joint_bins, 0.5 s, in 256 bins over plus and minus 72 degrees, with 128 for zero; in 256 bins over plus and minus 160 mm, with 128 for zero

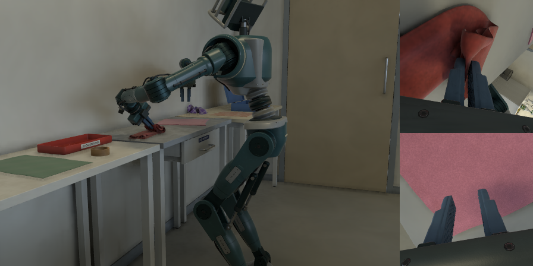R joints 68 57 -62 101 -100 101 -50, 463 -302 915, 0 1 -100, 100 0 0, 30. L joints 53 48 -66 87 114 -74 6, 436 147 819, -23 -70 -68, -22 -64 74, 6. Torso joints 353. Base. Camera -451 1660 1048, 38 -91 -15, -92 -39 0

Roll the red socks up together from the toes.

128 128 128 128 128 128 128 69 127 129 126 125 133 130 124 14 128 128 128 128
